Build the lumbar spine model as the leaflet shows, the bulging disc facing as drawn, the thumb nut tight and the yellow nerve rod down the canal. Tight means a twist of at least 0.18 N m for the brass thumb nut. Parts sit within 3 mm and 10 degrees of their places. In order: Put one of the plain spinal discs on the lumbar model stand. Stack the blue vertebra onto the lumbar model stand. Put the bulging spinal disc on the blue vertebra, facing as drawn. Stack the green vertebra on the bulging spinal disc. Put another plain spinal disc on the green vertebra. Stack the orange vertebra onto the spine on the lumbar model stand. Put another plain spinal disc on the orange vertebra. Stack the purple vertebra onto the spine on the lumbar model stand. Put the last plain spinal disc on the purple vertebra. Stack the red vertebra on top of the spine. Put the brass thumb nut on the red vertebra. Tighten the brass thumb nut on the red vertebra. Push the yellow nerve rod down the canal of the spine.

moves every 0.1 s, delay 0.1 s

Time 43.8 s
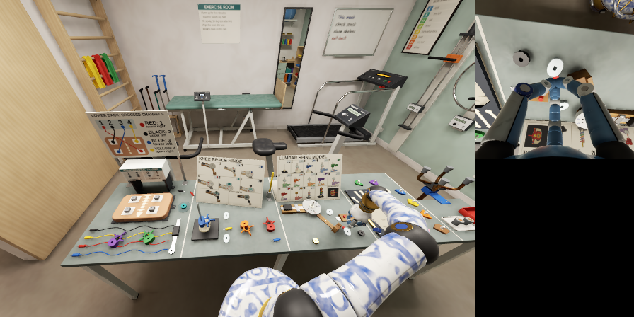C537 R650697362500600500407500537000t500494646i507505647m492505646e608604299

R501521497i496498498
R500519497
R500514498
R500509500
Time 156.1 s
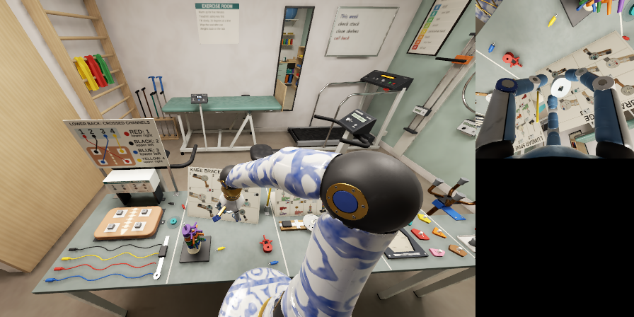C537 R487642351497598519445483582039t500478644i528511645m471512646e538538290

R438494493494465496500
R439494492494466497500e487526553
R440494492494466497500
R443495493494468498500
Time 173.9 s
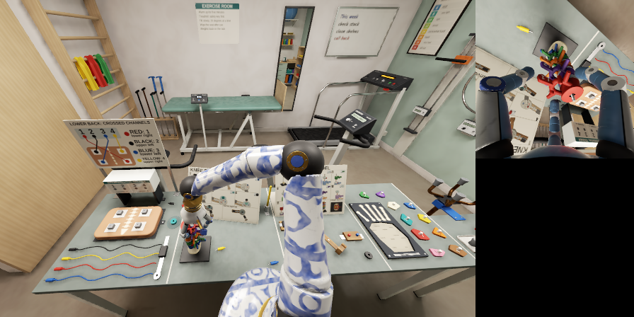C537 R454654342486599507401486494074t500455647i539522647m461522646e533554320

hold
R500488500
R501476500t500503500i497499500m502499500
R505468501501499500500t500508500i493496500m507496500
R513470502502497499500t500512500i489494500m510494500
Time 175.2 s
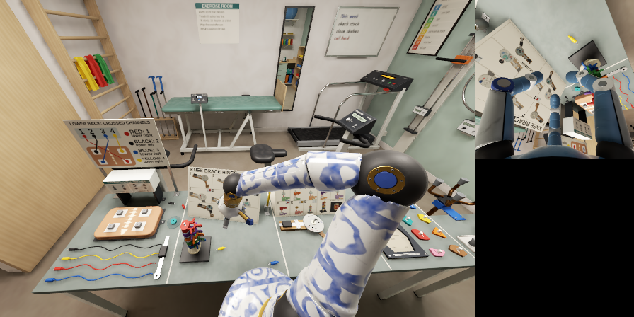C537 R496648349488596525407498464044t500470646i525514646m474515646e564547297

R555517500500489493500
R554519497498489493500
R554520495496488493500
R554520495495488493500
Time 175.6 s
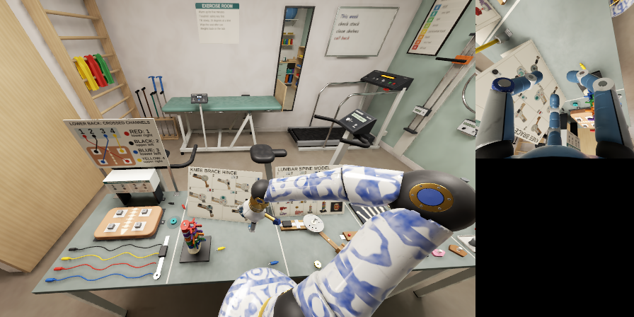C537 R519656348492597521415504448046t500469647i527515647m473515647e579554291

R554520494494489493500
R554521493494489493500
R553522493494488493500
R552522491494488494500e523519486
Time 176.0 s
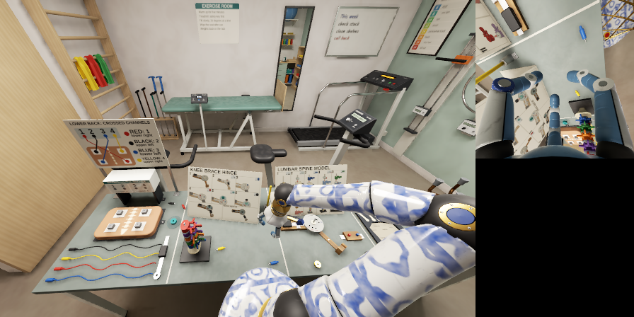C537 R542665344498599512426506434046t500469647i527515647m473515647e591562285

R552523488495488495500e523520482
R551525485496488496500
R549526483497488497500
R547527481497488498500
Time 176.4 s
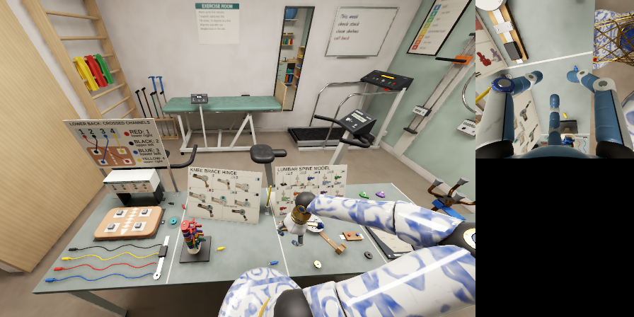C537 R563675338500600506439505421046t500469647i527515647m473515647e600570276

R547528479497488499500
R546528478498488499500e514521472
R545527478498488499500e512521472
R543526479498489499500e510519476
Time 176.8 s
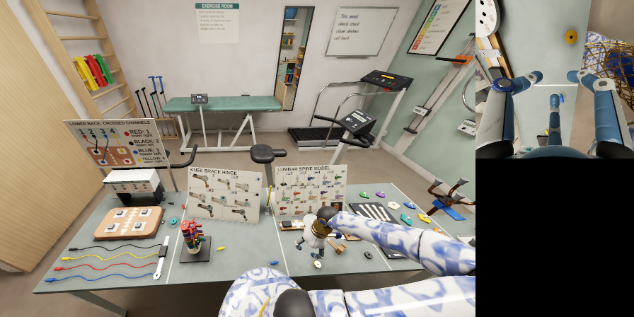C537 R582687328500600502454502411046t500469647i527515647m473515647e606579264

R535521484498491499500e507514482
R525516488499494499500
R513508494
R505502498500499499500
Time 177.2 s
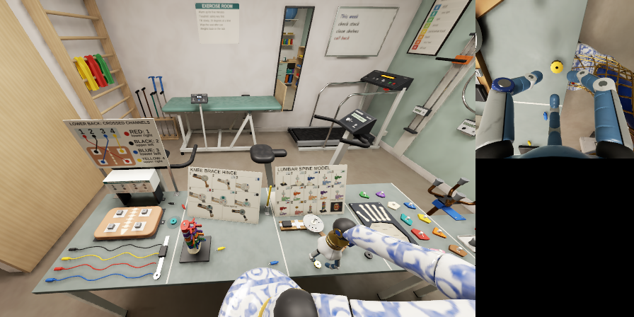C537 R593694322499600500463500407046t500469647i527515647m473515647e609584258

hold
hold
R501510500t500501500i499500500m501500500
R501519500t500504499i495497499m505497499
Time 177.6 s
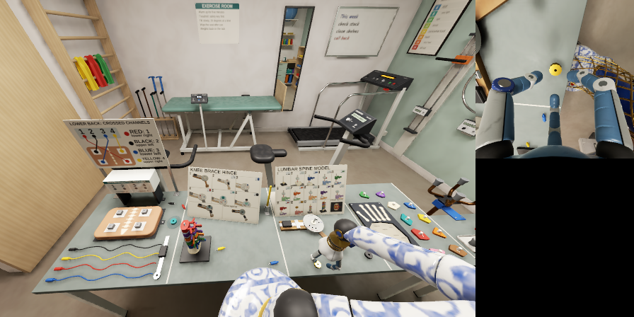C537 R594694322500600500463500407046t500469647i527515647m473515647e609584258

R501522500t500501500i498499500m502499500
R501520500
R501517500e506515503
R500514500
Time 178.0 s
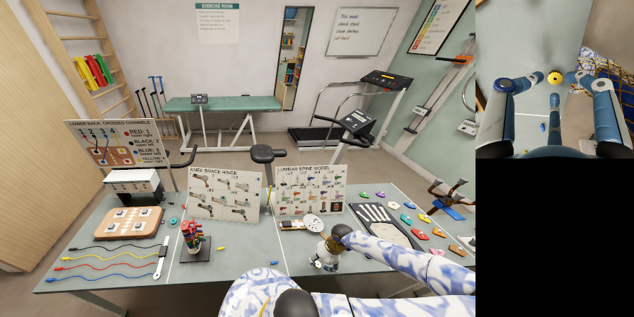C537 R594704322500600500463500407041t500471647i524514647m476514647e612591261

R500512500
R500510500
R500506500
hold
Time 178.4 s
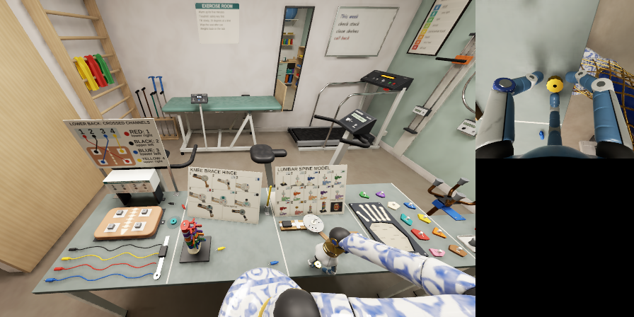C537 R594709322500600500463500407041t500471647i525514647m476514647e613594262

hold
hold
Rt500506500i496498500m504498500
Rt500511500
Rt500505500i496498500m505497500
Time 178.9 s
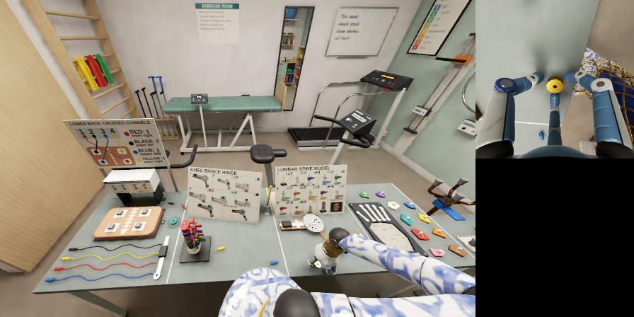C537 R594709322500600500463500407037t500474647i523513647m477513647e613594262

Rt500505500i496497500m505497500
Ri496497500m504497500
Rt500501500i498499500m502499500
Rt500504498i495497498m506497497
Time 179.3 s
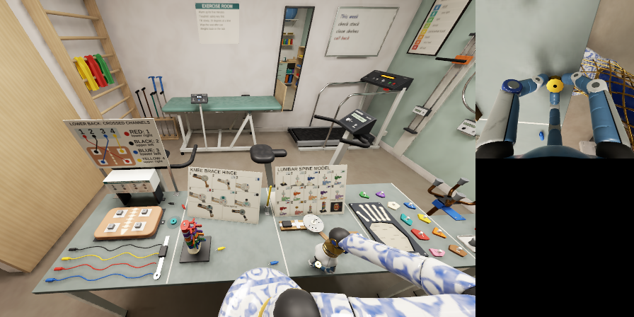C537 R594709322500600500463500407026t500480647i519510647m481511647e613594262

Rt500508496i491495495m511494494
Rt500509496i489494495m512493494
Rt500509496i489494494m511493494
Ri489494494m511493494
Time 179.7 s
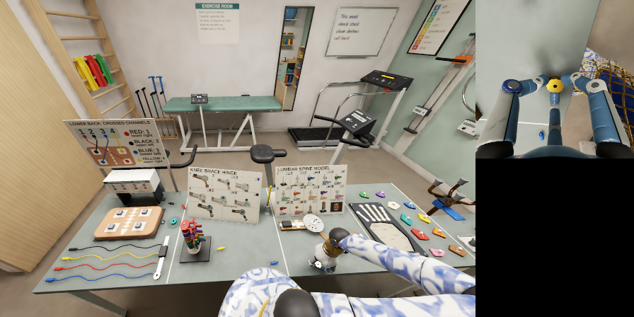C537 R594709322500600500463500407023t500481646i518509646m483510646e613594262

hold
hold
R500488500i489495495
R499477500
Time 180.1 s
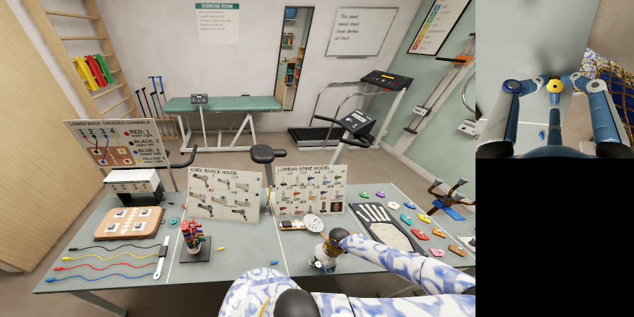C537 R594707322500600500463500407023t500481646i517509645m483510646e612592262

R494470502500498500500e492479494
R486470504500495500500t500510496m512492494e492481497
R473471509500491500500t500511495i487493493m514491493e493482506
R460472513501487500500t500513494i485492492m516491491
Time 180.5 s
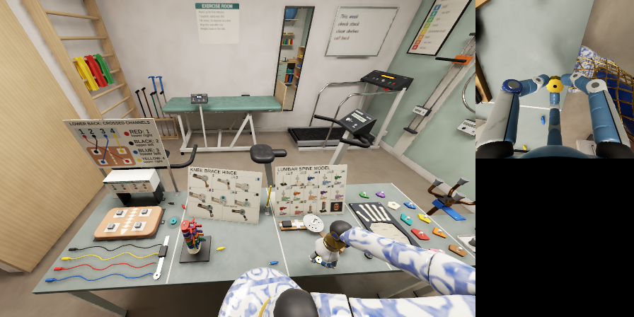C537 R588694324501600501470501405023t500482646i517510645m483510646e609584261

R452473516501485500500i484491491m517490490
R450474517501484500500e492486527
R450473518501484501500m517490491
R450473517501483501500
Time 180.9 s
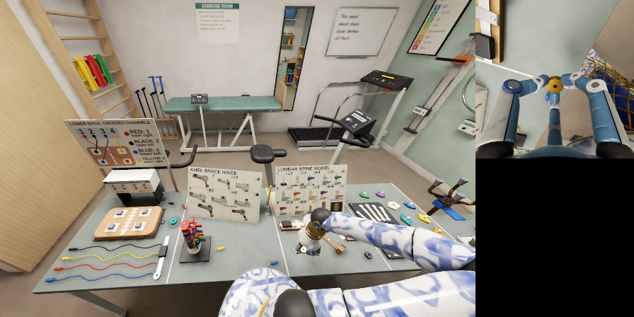C537 R568683332501600503492503400022t500482646i517509645m483510646e605577272

R450473517501483500500
R450474518502484500500e487490534
R449474517502484500500e487493534
R449474515502483501500
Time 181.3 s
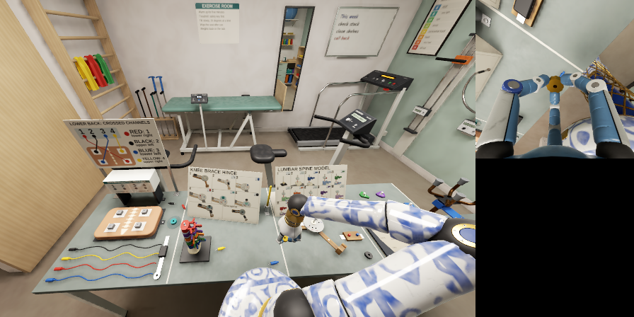C537 R547672339501600505515505401022t500482646i517509645m483510646e599572286

R448475514502483501500
R447476512503484502500
R446477509503484503500
R446477507504483503500
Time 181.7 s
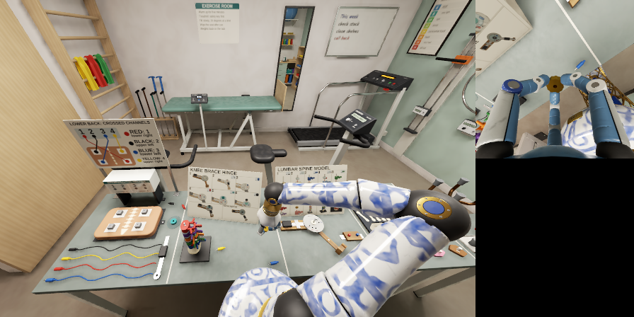C537 R528663344499600509536509407022t500482646i517509645m483510646e592569297

R445478506504483503500
R445479506505484503500e475498529
R445479506505484503500
R445479505505484503500
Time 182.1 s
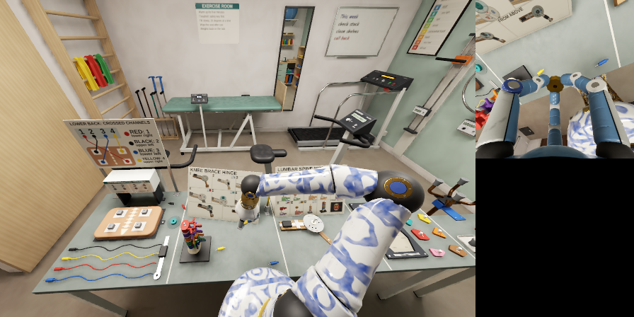C537 R501652348492599514559516421022t500482646i517509645m483510646e579566312

R445478505506484502500
R445478505506484502500
R444479503505483501500
R444482500504483500500
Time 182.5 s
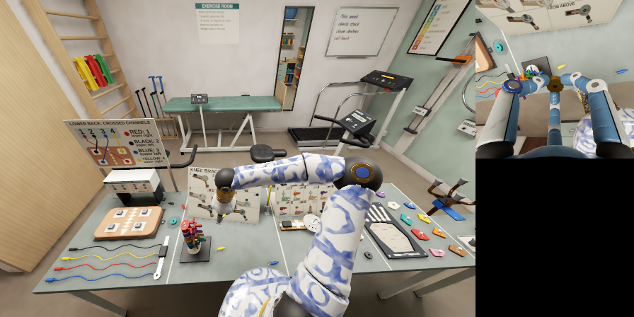C537 R478643350487597519575522438022t500482646i517509645m483510646e563564321

R443486494500483497500e451504524
R445490488496484494500e444508525
R451496482492485491500e442511522
R459499479491487490500e445513517
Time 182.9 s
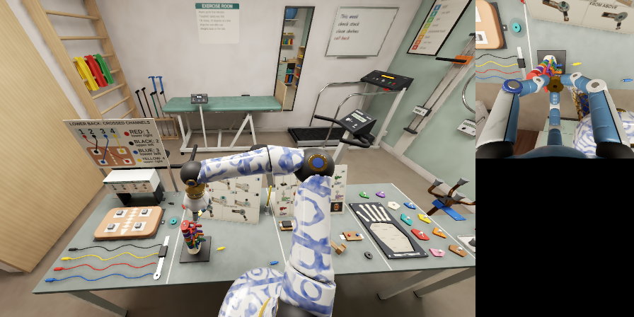C537 R455640345492599511589512457022t500482646i517509645m483510646e541566331

R469501481491490492500
R478501486494493495500
R489501493497496498500
hold
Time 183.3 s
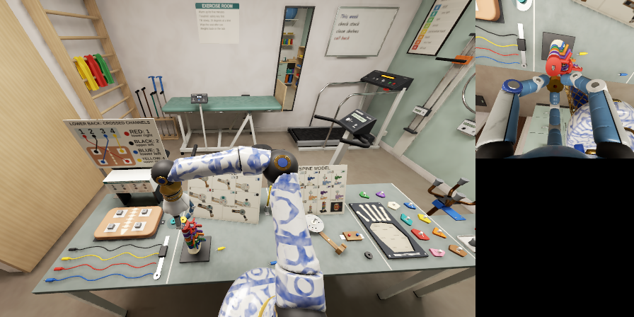C537 R446640339500600501594500467022t500482646i517509645m483510646e527570334

Rt500514493i484493492m516490491
hold
R500500500
R499506505
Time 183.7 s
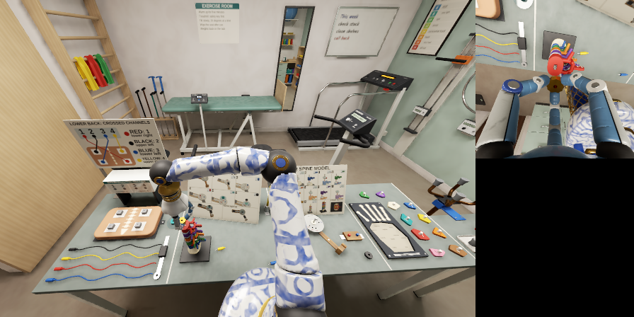C537 R445640339500600500594500467022t500482646i517510645m483510646e527571334

R498512509
R498513509
R499510505500500500500
R500507502
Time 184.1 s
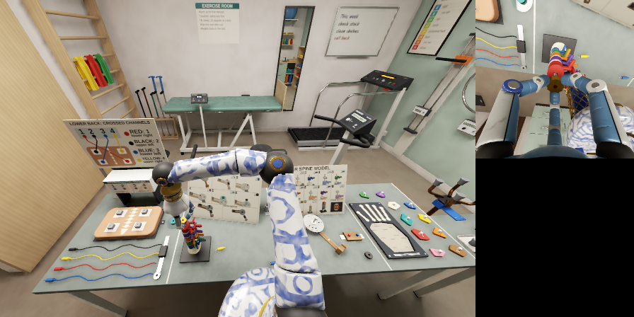C537 R445645342500600500594500467022t500482646i517510645m483510646e526573336

R500506501
R500505500
R500505500
R501504500
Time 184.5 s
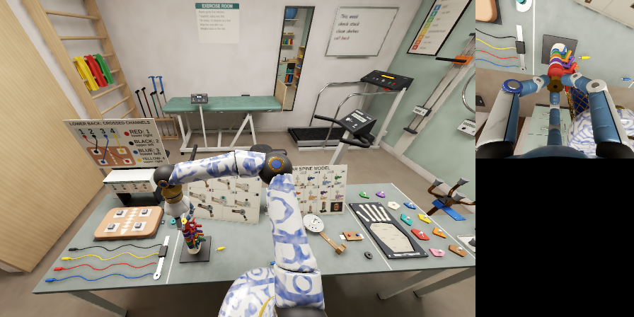C537 R445648342500600500594500467022t500482646i517510645m483510646e525574337

R501504500
hold
R500501500
hold
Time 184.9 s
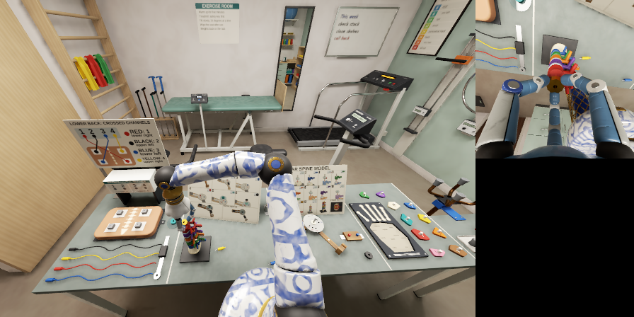C537 R445649342500600500594500467022t500482646i517510645m483510646e525574337

hold
R501499500499524500500i485491492m517491491
R501499500499547500500e497487491
R501500500500558500500
R501500500500559500500
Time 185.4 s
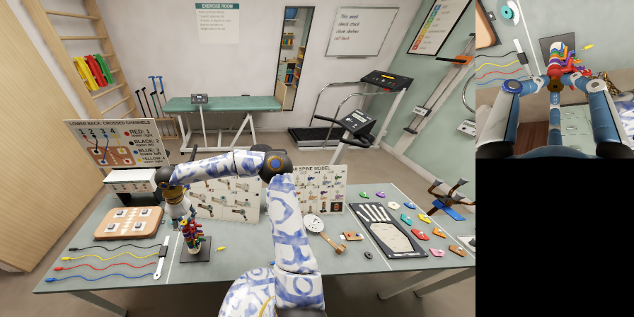C537 R445649342500600500572500431022t500482646i517509645m483510646e525572335

R501500500499559500500
R501500500499559500500e495484487
R502500500499559500500
R501500499499558500500i483493492m516489491
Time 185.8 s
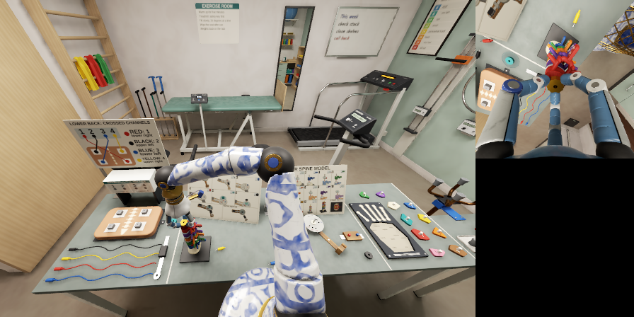C537 R445649342500600500484500401022t500482645i517509645m483510646e522563328

R501500499500558500500
R501500499500559500500e492487484
R501500499499559500500
R501500499499559500500
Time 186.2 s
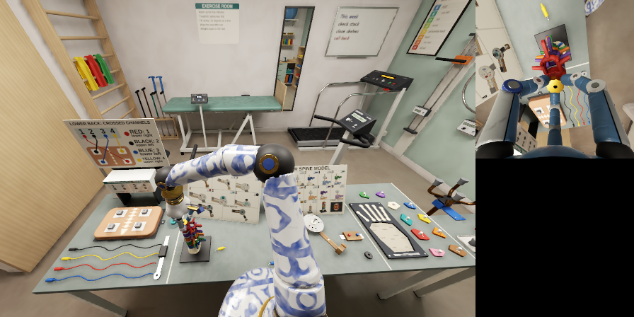C537 R445649342500600500422500438022t500482645i517510645m483510646e519558322

R501500500500558500500
R500501500500558500500
R500501500499559501500
R500500500499559501500e492493488
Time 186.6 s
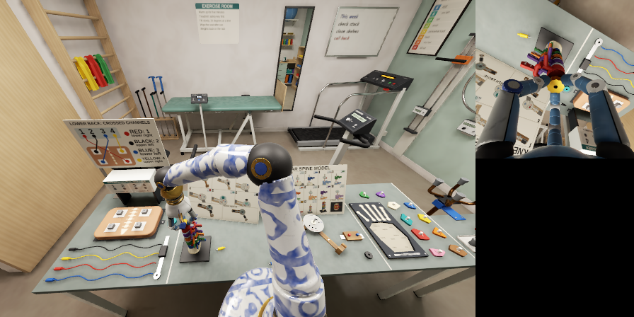C537 R445649342500600500401500517022t500483645i517510646m483510646e515553316

R500500500500558500500
R500501501500559500500
R500501501500559500500
R500501501500559500500
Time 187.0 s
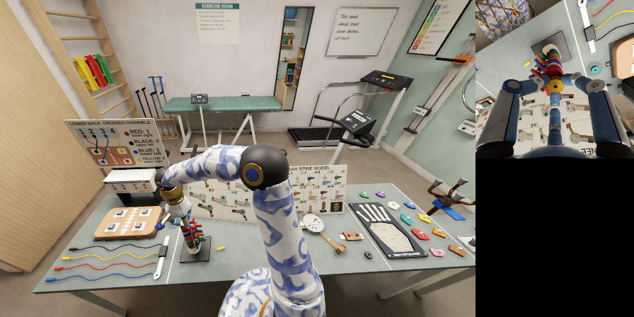C537 R445649341500600500457500590022t500483645i517510646m483510646e510549309

R500501502500559501500
R501500502500558501500e494497492
R501501502499558500500
R501501502499559500500
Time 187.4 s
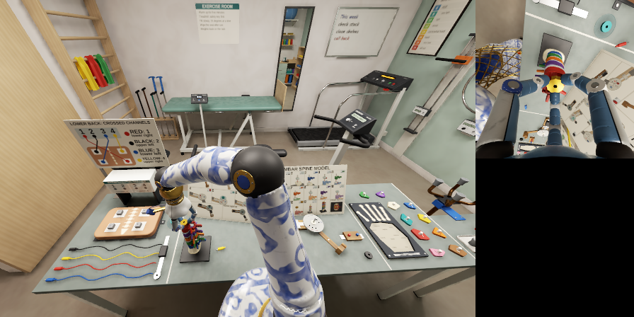C537 R445649341500600500539500592022t500482646i517509646m483510646e507548304

R501501502500559500500
R501501502500558500500
R501501502500559500500
R502501502500559500500t500510495i487495494m512493494
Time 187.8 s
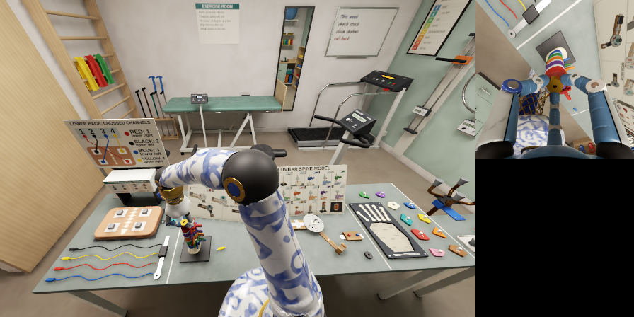C537 R444649341500600500595500532022t500482646i517509645m483509646e504547300

R502501502500559500500t500504498i496498498m505498498
R502501502500555500500t500499500i501500500m500501500
R502501502500535500500i502501500m500501500
Rt500499500i502501500m500501500
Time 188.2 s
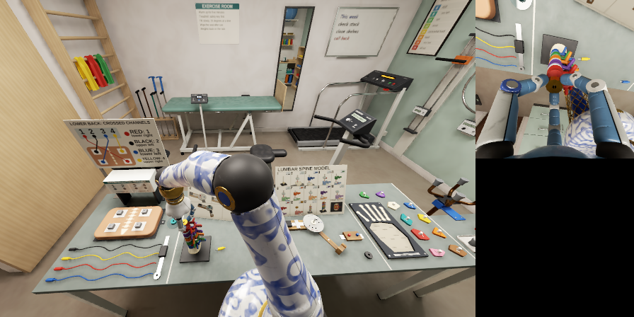C537 R445649342500600500592500461026t500479646i518509645m481511646e501547297

Rt500499499i503502500m499501499e502501504
Rt500494500i505503501m496502500
Rt500492500i505504501m495503500
R500500500500500500500t500494501i504503501m495504501
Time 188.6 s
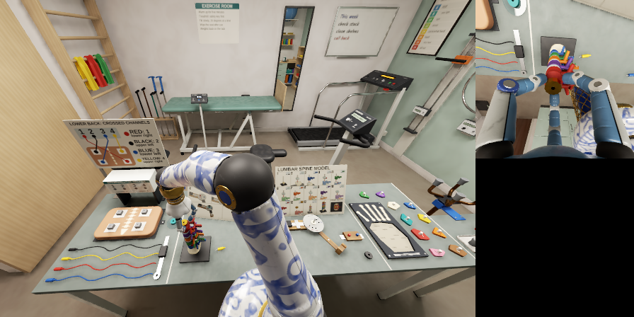C537 R445649342500600500592500460036t500474646i522512646m477513646e502547297

R500500499500489500500i503502500m498502500
R500499499500466500500
R500499499500448499500i501501500
R500499500500441499500
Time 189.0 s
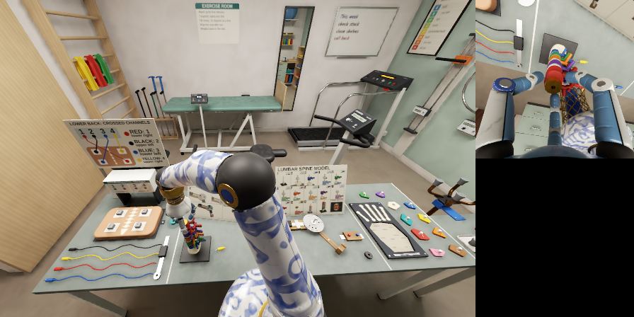C537 R445649342500600500599500490042t500471647i525514646m475515646e502547298

R500500500500440500500
R500500500500440500500
R500500500501440500500
R500499500500440500500
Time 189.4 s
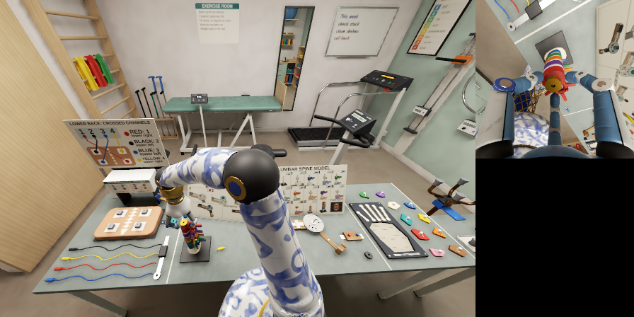C537 R445649342500600500564499576042t500471647i525514646m475515646e505548302

R500499499500440500500e510503512
R500500500500440500500
R500500500500440500500
R500500500500440500500
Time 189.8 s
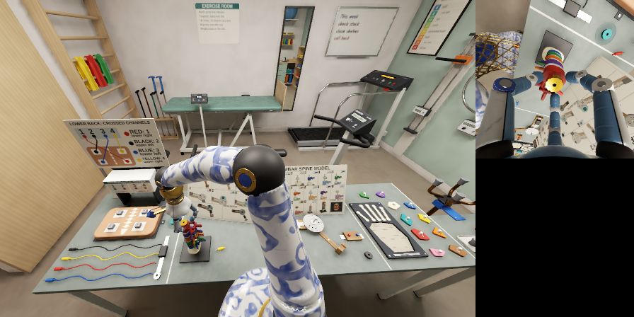C537 R445649342500600500483500599042t500471647i525514646m475515646e509549307

R500500499500440500500
R500500499500439500500e510507515
R500500500500440500500
R500500500501440500500
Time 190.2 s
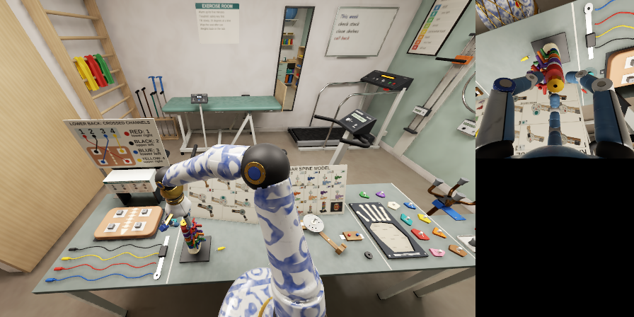C537 R445649342500600500414500550042t500471647i525514646m475515646e513551313

R500500500501440500500
R500500499500440499500
R500500500500440499500e510512518
R499500500501440500500
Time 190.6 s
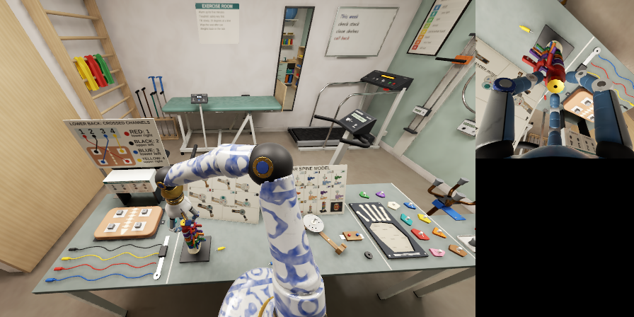C537 R445649342500600500406500467042t500471647i525514646m475515646e517555319

R500500500501440500500
R500499499500440500500
R500500499500440500500e509517518
R500500500501440500500
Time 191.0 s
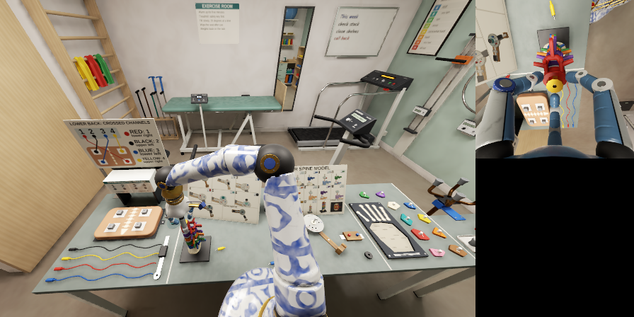C537 R445649342500600500465500406042t500471647i525514646m475515646e521561326

R500500500501440500500
R500499500501440500500
R500499499501440500500t500505500i496498500m503498500e506519517
R500500500501440500500t500510500i491495500m508495500
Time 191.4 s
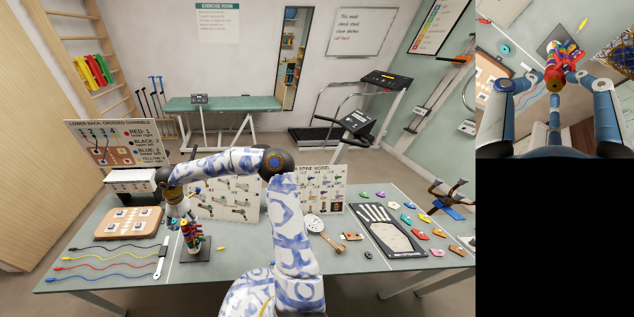C537 R445649342500600500549500413040t500472647i524514646m475514646e524568332

R500500500501440500500t500502499i497498499m502498499
R500500500501440499500t500507498i491495497m509495497
R500500500501451499500t500504500i497499500m502499500
R500500500500473500500t500503501i501500501
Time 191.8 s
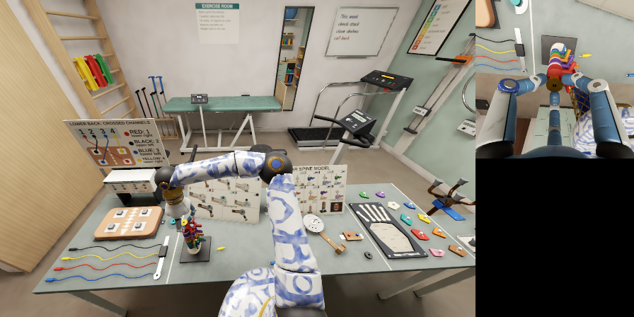C537 R445649342500600500597500476025t500479646i517511646m482510645e525575337

Rt500500499i499498500m501500500
Rt500506496i490493494m510495495
Rt500512494i484490491m517491491
R500500500500511500500t500511496i486492493m514493493e499500499
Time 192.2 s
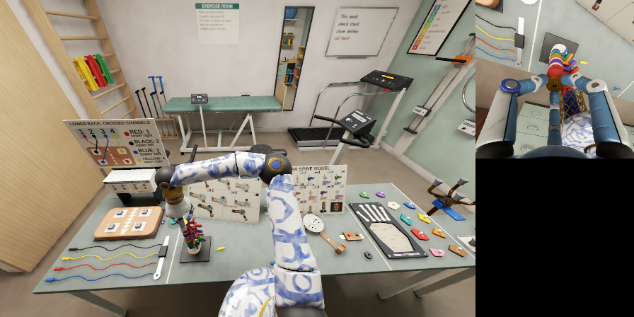C537 R445649342500600500598500483023t500480645i517509645m483510645e526576338

R500500500500534500500t500507497i490495495m510495495
R500500500499552500500t500507497
R501500500499559500500t500508497i489495495m510493495e496482488
R501500500499560500500t500510496i487494494m512492494
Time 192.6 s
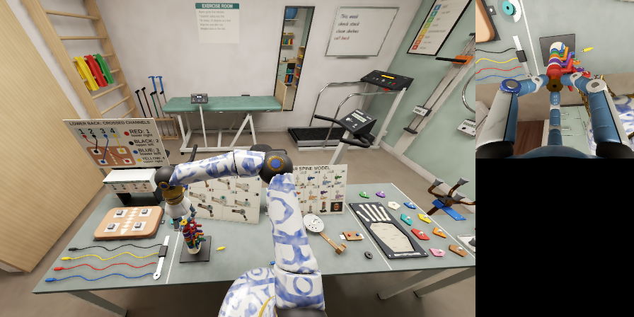C537 R445649342500600500577500436023t500480645i517509645m483510645e525572335

R501500500500561500500t500511495i485493493m514491493
R501500500500561500500t500512494i485493492m515490491e494483486
R501500500499560500500
R501500500499560500500
